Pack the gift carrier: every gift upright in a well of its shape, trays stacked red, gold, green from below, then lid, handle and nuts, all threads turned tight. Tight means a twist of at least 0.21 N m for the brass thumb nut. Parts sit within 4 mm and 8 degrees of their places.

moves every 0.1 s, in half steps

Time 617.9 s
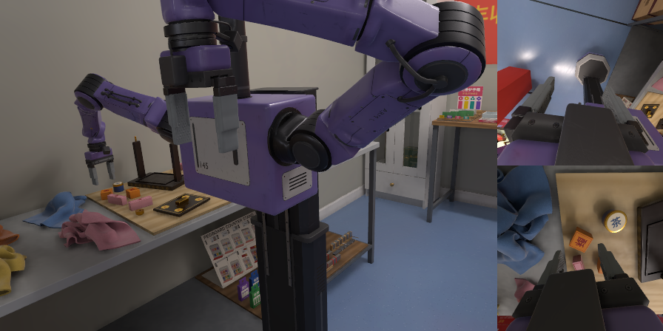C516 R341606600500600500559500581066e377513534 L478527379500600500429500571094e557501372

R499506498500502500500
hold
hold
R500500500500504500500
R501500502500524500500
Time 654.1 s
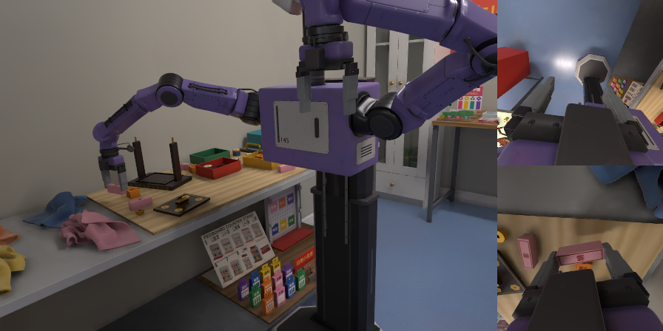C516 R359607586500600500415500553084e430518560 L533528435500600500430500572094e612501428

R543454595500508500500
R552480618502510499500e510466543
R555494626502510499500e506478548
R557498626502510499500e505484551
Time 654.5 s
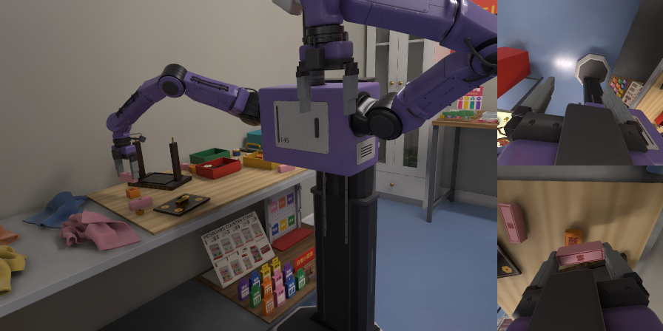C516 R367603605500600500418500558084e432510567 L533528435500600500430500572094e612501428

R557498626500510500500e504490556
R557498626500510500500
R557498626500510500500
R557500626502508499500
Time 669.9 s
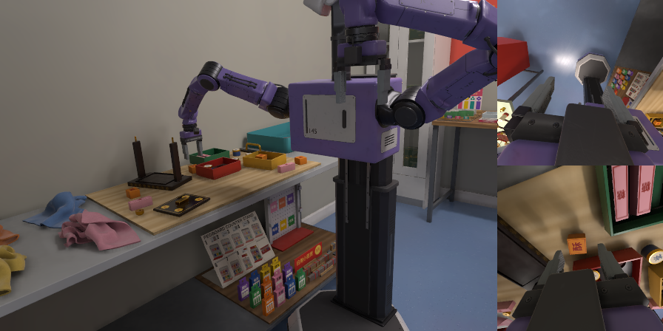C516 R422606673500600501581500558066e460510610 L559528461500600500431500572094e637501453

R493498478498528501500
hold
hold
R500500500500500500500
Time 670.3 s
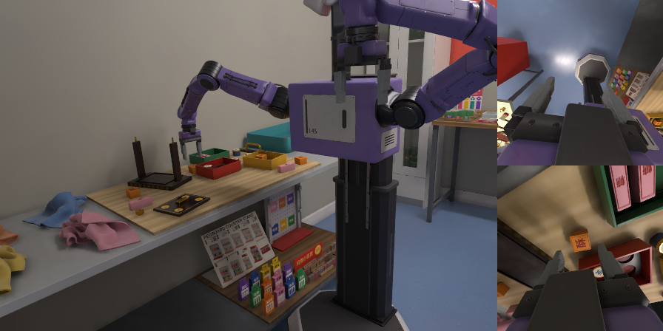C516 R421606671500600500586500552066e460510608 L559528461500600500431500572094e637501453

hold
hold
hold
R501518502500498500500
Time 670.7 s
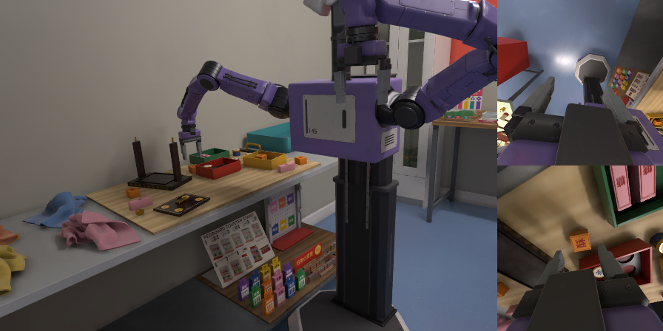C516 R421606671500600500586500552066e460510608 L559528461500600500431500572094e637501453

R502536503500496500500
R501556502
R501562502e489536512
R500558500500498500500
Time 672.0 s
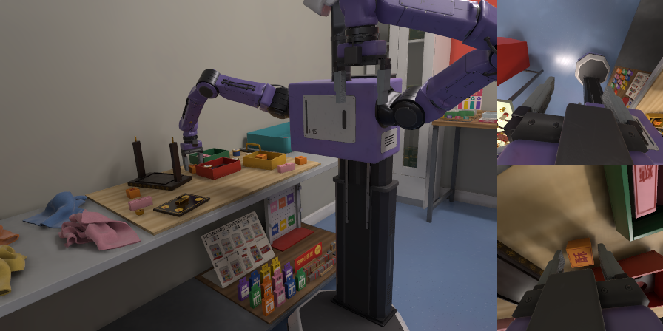C516 R421620671500600500584500554064e458517612 L559528461500600500431500572094e637501453

R500500500500500500460
R500500500500500500490
R500500500500500500490
R500500500500500500490
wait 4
R500474500
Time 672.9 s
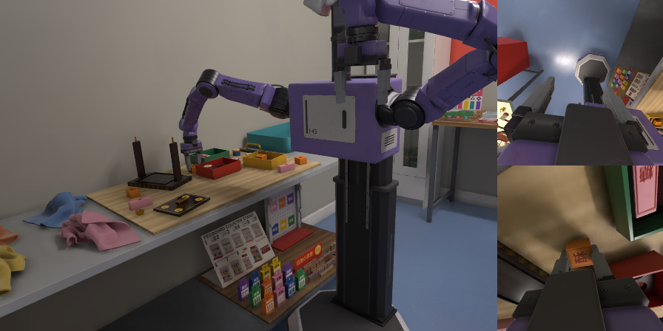C516 R421620671500600500584500554042e458518612 L559528461500600500431500572094e637501453

R503448501500502500500
R513418502500508500500
R530406503500518500500
R564424505500536500500
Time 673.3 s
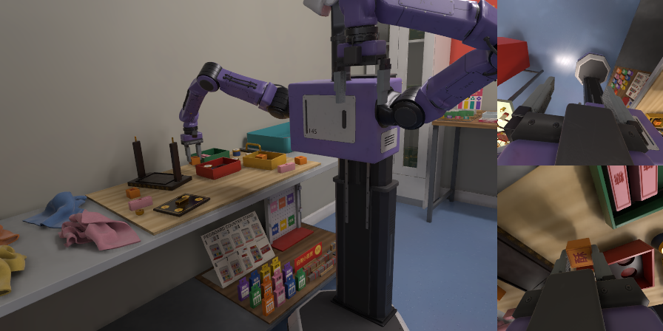C516 R424607671500600500587500549042e460511609 L559528461500600500431500572094e637501453

R597454508500550500500e518454472
R624482510499560498500e515466479
R633494514499562498500e514472484
R637498512499564498500e513476494
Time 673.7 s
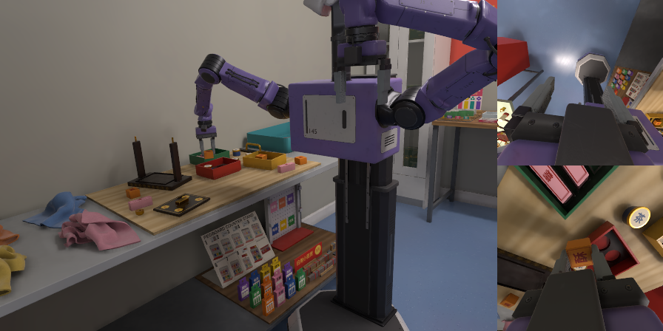C516 R443603673500600500598500518042e463504605 L559528461500600500431500572094e637501453

R637500512500564500500e513480502
R637500512500564500500
R637500512500564500500
R637498512499564498500
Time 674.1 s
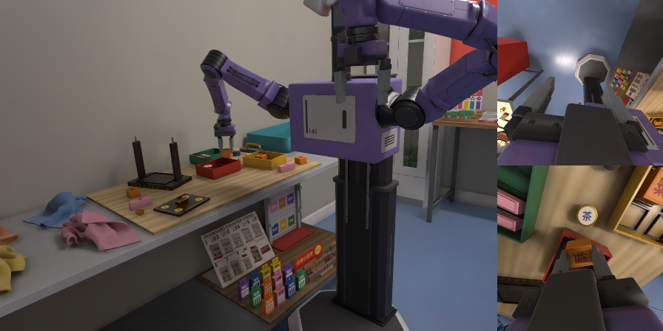C516 R466603675499600500598501481042e465500606 L559528461500600500431500572094e637501453

R637500512499564498500
R632500512499562498500e506502532
R624500510501558497500
R607498509502550499500
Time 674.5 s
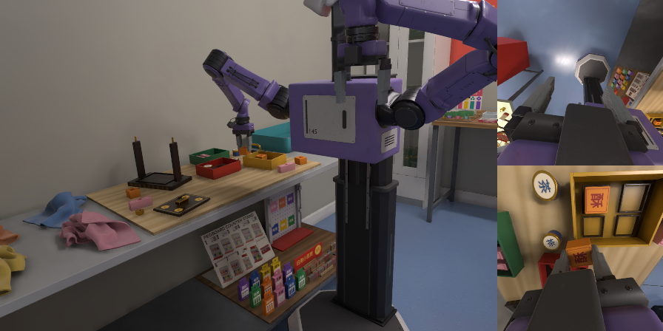C516 R487603677500600500586500449042e467500611 L559528461500600500431500572094e637501453

R584498507502538499500
R552500503500524500500
R524500501
hold
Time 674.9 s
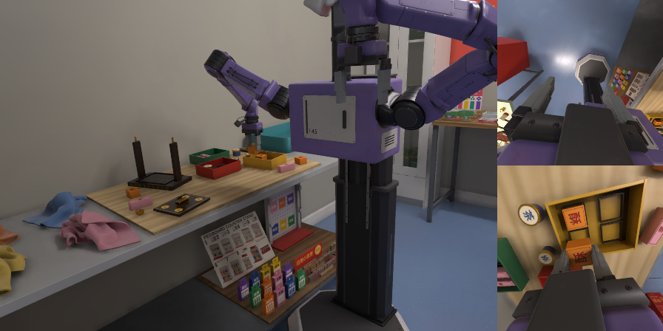C516 R496603678500600500578500437042e467500615 L559528461500600500431500572094e637501453

hold
hold
R500514500500496500500
R502530499500494500500
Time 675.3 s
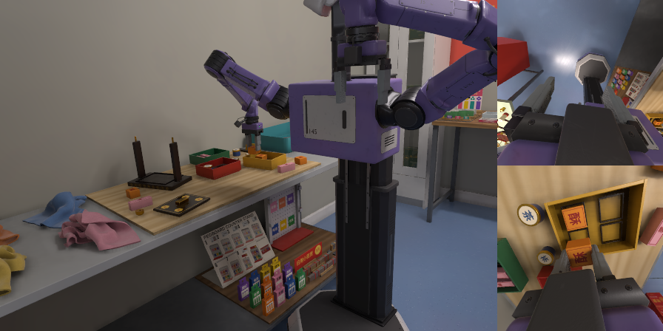C516 R496604678500600500578500438042e467500615 L559528461500600500431500572094e637501453

R502548499500494500500
R501554502
R500554500
R500548500
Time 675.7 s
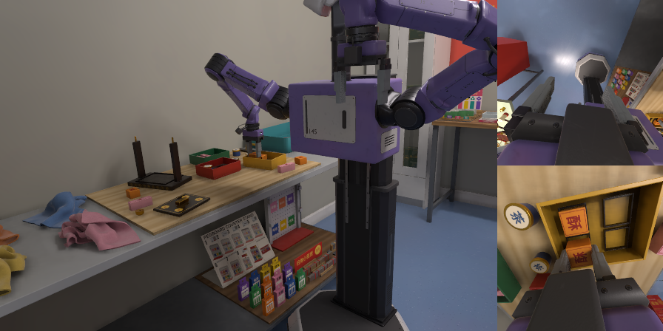C516 R496613678500600500580500440042e467503620 L559528461500600500431500572094e637501453

R500538500
R500528500
R500516500
hold
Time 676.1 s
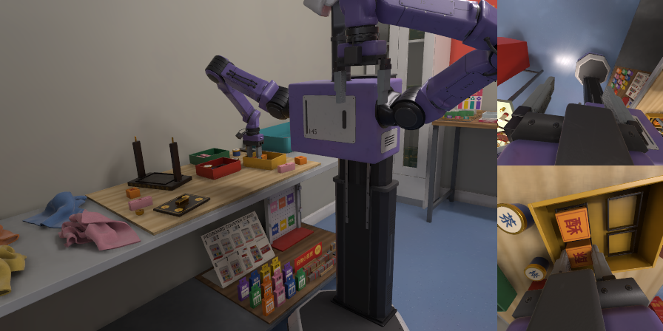C516 R496617678500600500580500440042e467505623 L559528461500600500431500572094e637501453

hold
hold
R500500500500500500510
R500500500500500500509
hold
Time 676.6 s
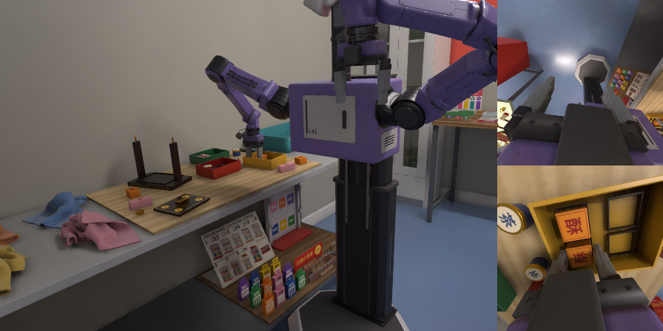C516 R496617678500600500580500440051e467505624 L559528461500600500431500572094e637501453

hold
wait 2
R500474500
R497448495500498500500e496482463
R474434474500490500500
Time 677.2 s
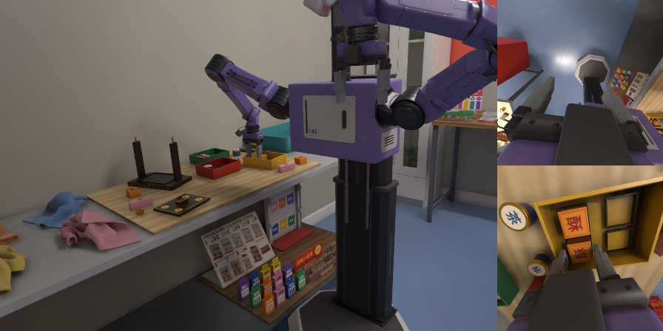C516 R495613678500600500580500440051e467504621 L559527462500600500431500572094e637501453

R448440447500480500500
R421460422499472498500
R407480407499468498500
R399492402499466498500e506474393
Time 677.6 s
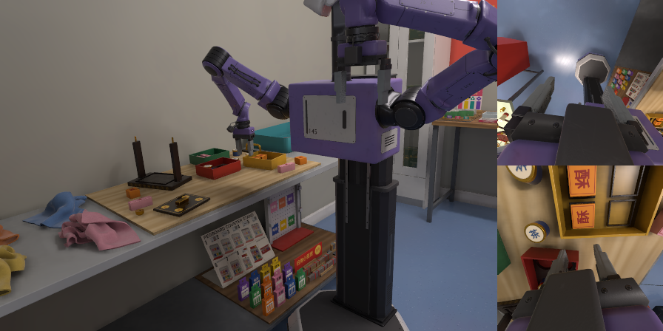C516 R483606665500600500588500453051e467497606 L559528461500600500431500572094e637501453

R398498401500466500540e510482395
R397500399498466501540e513486400
R397500399498466501535e519490406
R396500397498466501500e522494414
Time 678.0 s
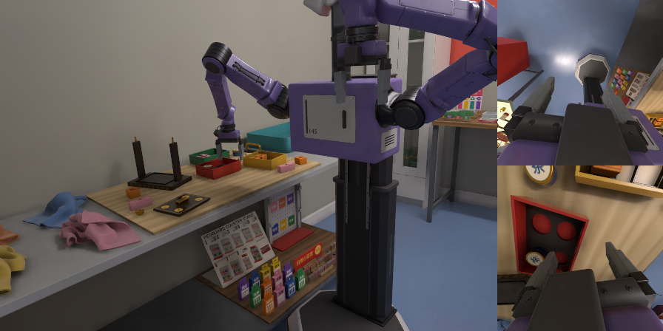C516 R467606649500600501596500471094e469495588 L559528461500600500431500573094e637501453

R397500399498466501500e522498418
R397500399498466501500e522502425
R397500399498464501500e520506433
R396500397498464501500e519510439
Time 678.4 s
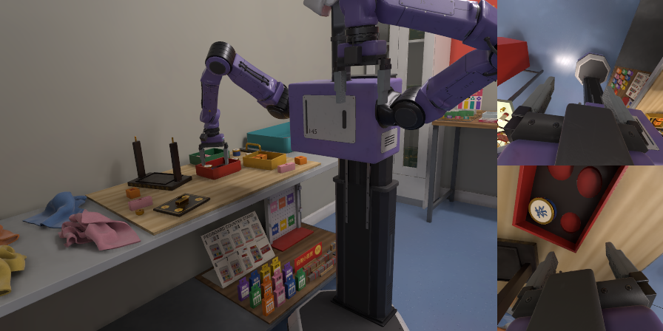C516 R450606632500600501600500490094e473495575 L559528461500600500431500572094e637501453

R396500397498466501500e516514446
R397500399500466500500e512518450
R397500399500466500500e507520458
R397500399498466501500e504522465
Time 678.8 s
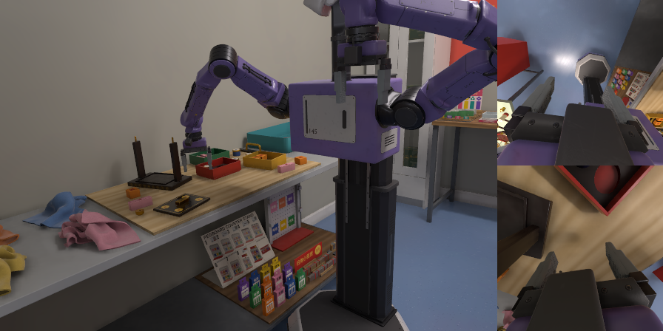C516 R433606616501600501600499510094e475498566 L559528461500600500431500572094e637501453

R397500399498466501500e498526471
R397498399498466501500e494530475
R397498399498466501500e490532480
R397500399498466501500e484536486
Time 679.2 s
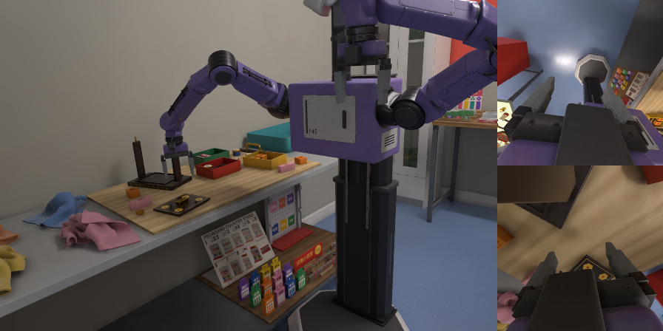C516 R416606599501600500596499529094e474503561 L559528461500600500431500572094e637501453

R397500399498466501500e480540491
R396500400498466501500e475546497
R398500401498466501500e471550502
R400500404500466500500e468556508
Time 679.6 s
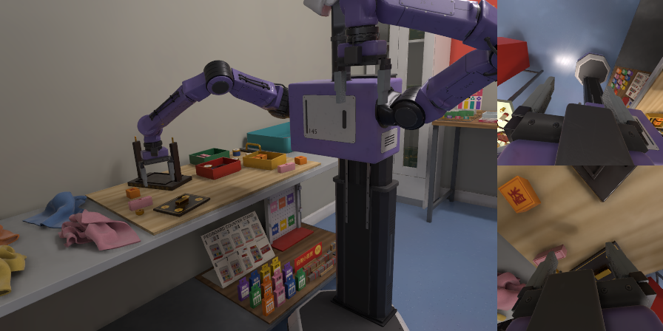C516 R399606582501600500588499547094e471511560 L559528461500600500431500572094e637501453

R405500408499468503500e465558515
R418500421499472503500e467556518
R435498437499478503500e469550519
R458498463
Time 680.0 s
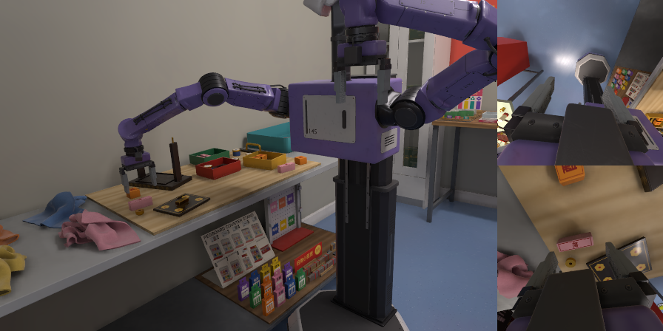C516 R387606569501600501580499560094e465520563 L559528461500600500431500572094e637501453

R479498482498494501500
hold
hold
hold
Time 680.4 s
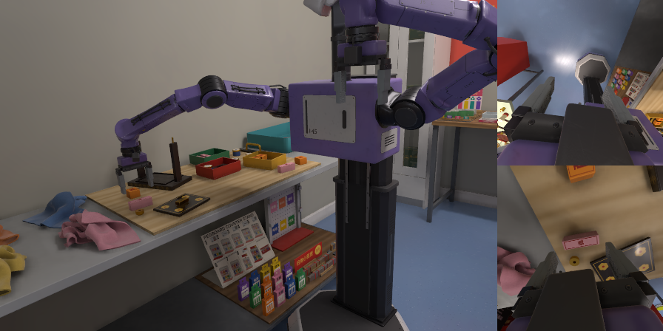C516 R385606568500600500579500561094e464522564 L559528461500600500431500572094e637501453

hold
R499518503
R500536504
R503556505
R501562502
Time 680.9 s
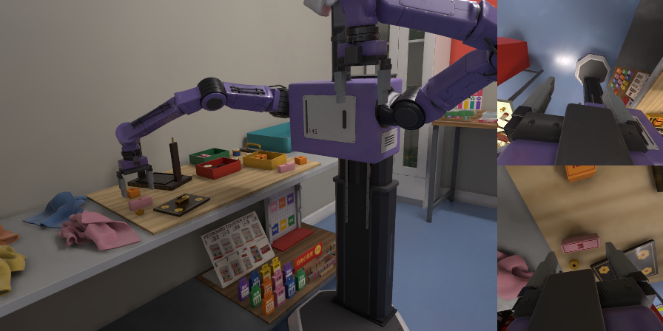C516 R385610568500600500579500561094e463524564 L559528461500600500431500572094e637501453

R500558500
R500550500
R501532502
hold
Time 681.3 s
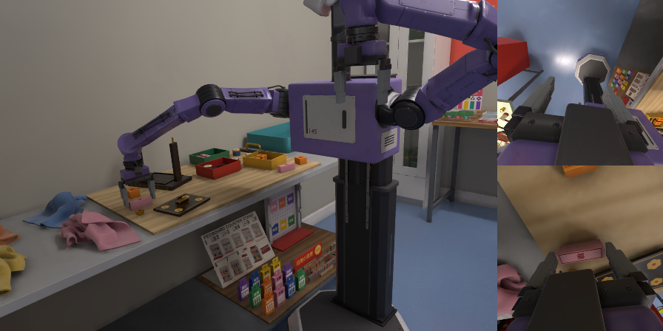C516 R385619568500600500579500561094e461530565 L559528461500600500431500572094e637501453

hold
hold
hold
R500500500500500500460
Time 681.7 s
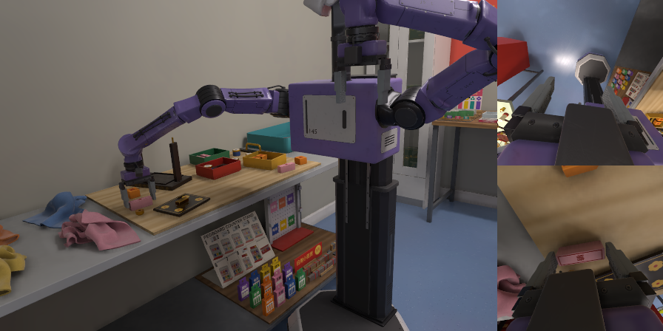C516 R385620568500600500579500561094e461530565 L559528461500600500431500572094e637501453

R500500500500500500460
R500498500500500500460
R500498500500500500490
R500498500500500500490
R500500500500500500490
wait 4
R500472500
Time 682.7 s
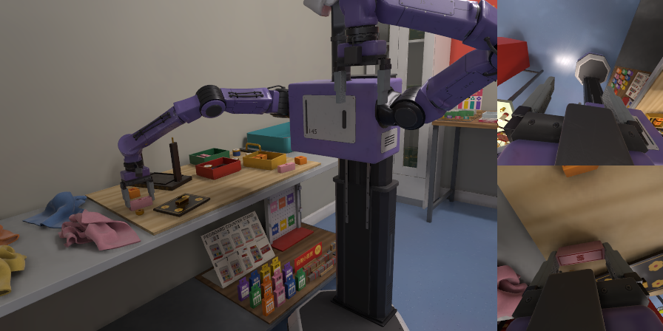C516 R385620568500600500579500561084e461530565 L559528461500600500431500572094e637501453

R499444503
R495416519500506500500e511450503
R491410543500514500500e507450515
R485428582500524500500e494466532
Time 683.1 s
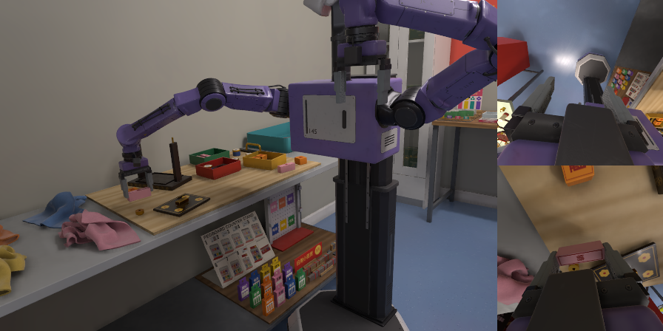C516 R385609571500600500581500559084e463523565 L559528461500600500431500572094e637501453

R478456613500530500500
R473482635500534500500
R471496643500536500500
R476500644500536500500
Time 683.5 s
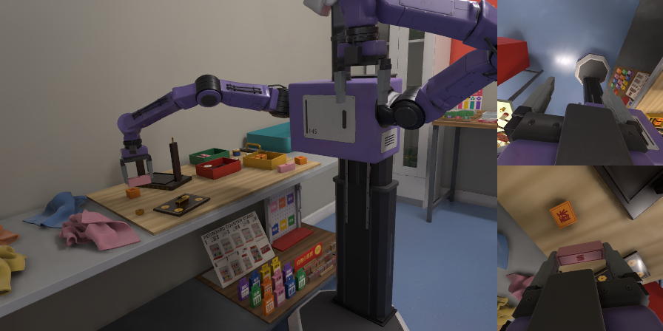C516 R380603590500600500590500544084e459522575 L559528461500600500431500573094e637501453

R485500646500536500500
R496498646501536502500
R508498646501536502500e486512568
R520498643501536502500
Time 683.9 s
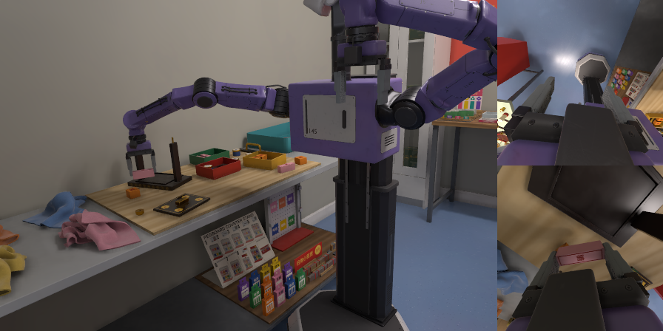C516 R379603614500600500597500524084e455524589 L559528461500600500431500572094e637501453

R534498642502536499500
R547498636502538499500
R559498633502538499500
R572500627500538500500
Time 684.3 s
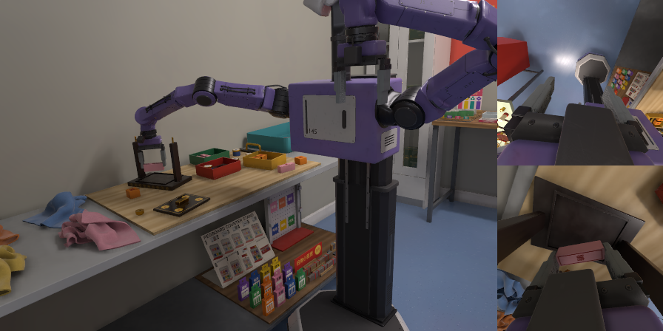C516 R385603637500600500600500503084e455523598 L559528461500600500431500572094e637501453

R580500625500536500500e508478535
R584500620500536500500
R586498619502536499500
R586498616502536499500
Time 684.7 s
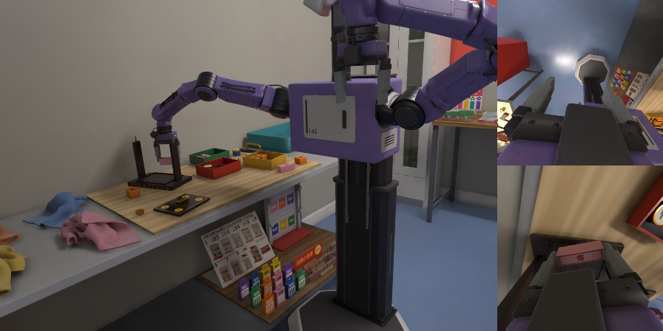C516 R398603658500600500598500482084e456519604 L559528461500600500431500572094e637501453

R587500618502536499500
R587500618500536500500e511498556
R587500618500536500500e513504558
R587498618500536500500e513510563
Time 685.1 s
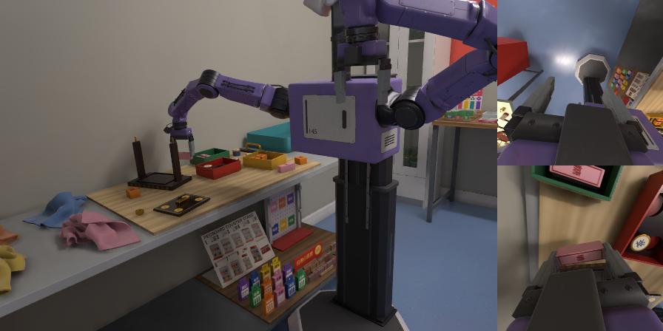C516 R412603677500600500593500462084e458518614 L559528461500600500431500572094e637501453

R587498618502536499500
R586498619500538500500
R584500617500536500500
R585500614500536500500
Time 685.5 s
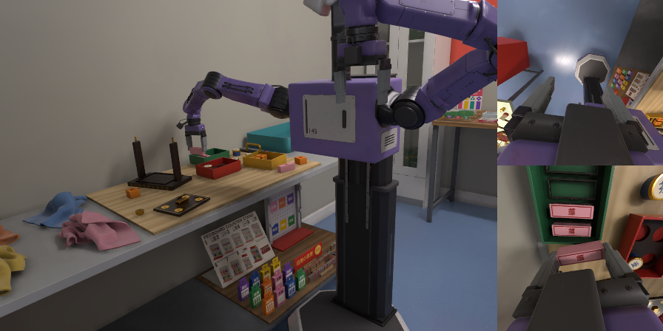C516 R426603697500600499582500443084e461520626 L559528461500600500431500572094e637501453

R581500608503534501500
R570500593503530501500
R555500574503524501500
R534500547
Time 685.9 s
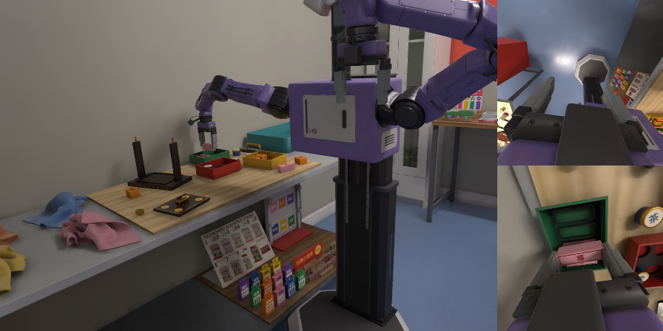C516 R438603713500600500571500430084e467525637 L559528461500600500431500572094e637501453

hold
hold
hold
hold
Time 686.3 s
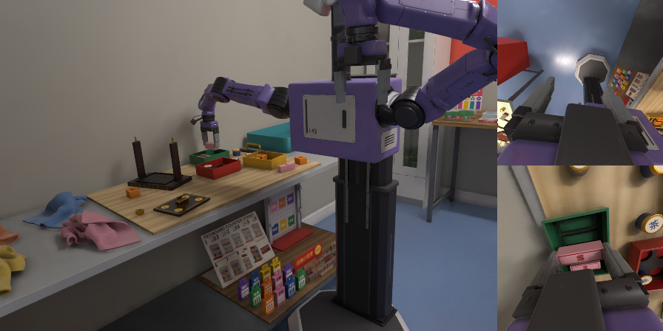C516 R440603716500600500569500428084e468526639 L559528461500600500431500572094e637501453

hold
R500514500
R499530498
R499548498
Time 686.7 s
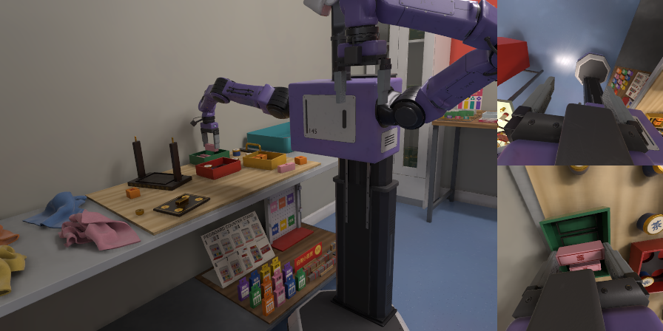C516 R440606716500600500569500428084e468527640 L559528461500600500431500572094e637501453

R500554500
R500554500
R501548502
R500538500
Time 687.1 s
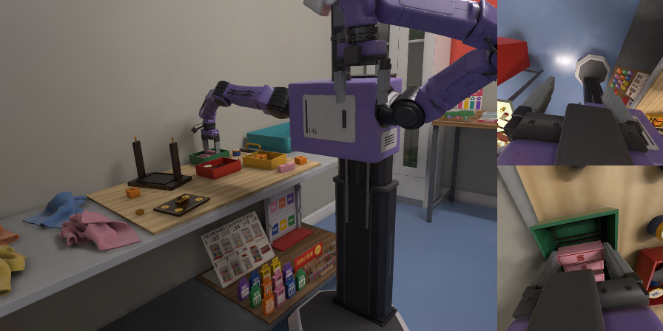C516 R440615716500600500569500428084e469531642 L559528461500600500431500572094e637501453

R500528500
hold
hold
hold
hold
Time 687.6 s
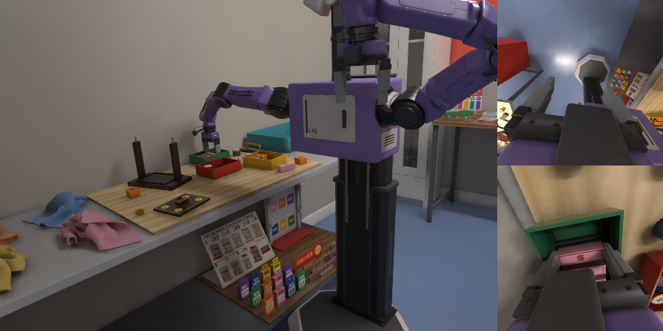C516 R440617716500600500569500428084e469532643 L559528461500600500431500572094e637501453

R500500500500500500510
R500500500500500500509
hold
hold
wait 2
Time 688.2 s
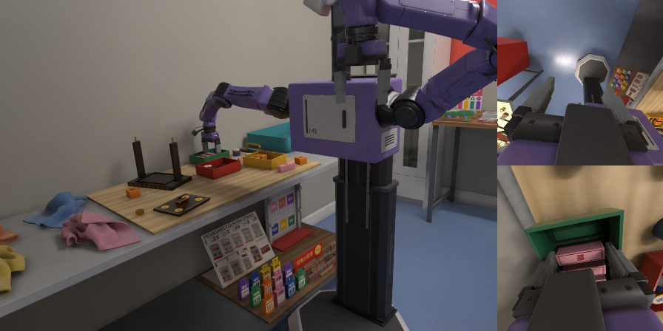C516 R440617716500600500569500428093e469532643 L559528461500600500431500572094e637501453

R500474500
R499448494500494500500
R486430473500474500500
R473432449499450498500e471454445
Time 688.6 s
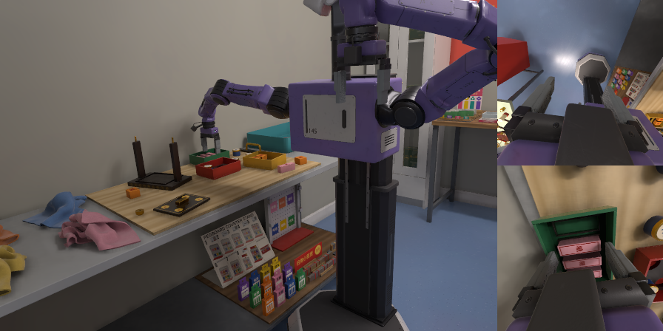C516 R439610714500600500574501433093e468529640 L559527462500600500431500572094e637501453

R458446425499432498500
R450460411499422498500
R444472403500420500500
R443478401499418498473
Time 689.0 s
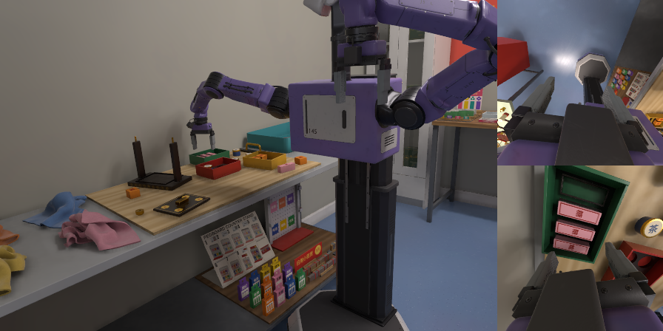C516 R431603700500600501595501470093e463520629 L559528461500600500431500572094e637501453

R445480400499418498500
R445480400499416498500
R444480398497418499500e490470431
R444480398497418499500
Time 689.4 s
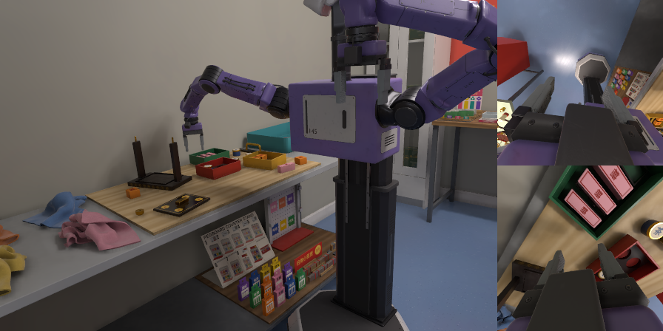C516 R422600683500600500598500517066e460514617 L559528461500600500431500572094e637501453

R445480400497418499500
R443480401500418500500
R443480401500418500500
R443480401500418500500e501482445
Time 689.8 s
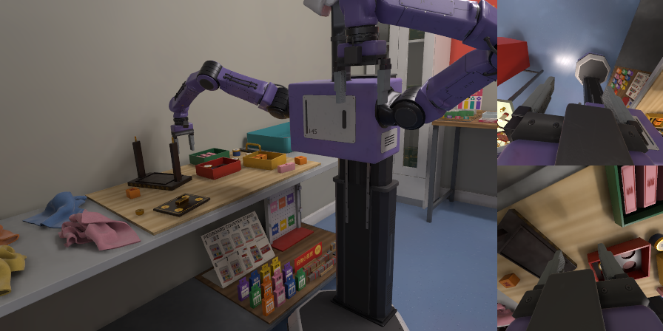C516 R412597667500600500580500560066e460510607 L559528461500600500431500572094e637501453

R445480400499418498500e502486450
R447480403499420498500e502488454
R451482413500428500500e505488462
R460486428498442501500e504492472
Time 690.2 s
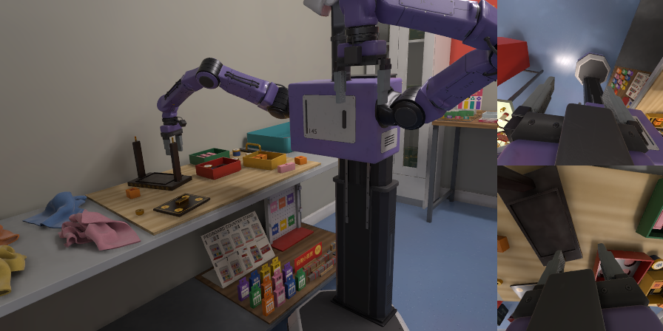C516 R404593651500600501546499589066e460507599 L559528461500600500431500572094e637501453

R473490453498462501500
hold
hold
hold
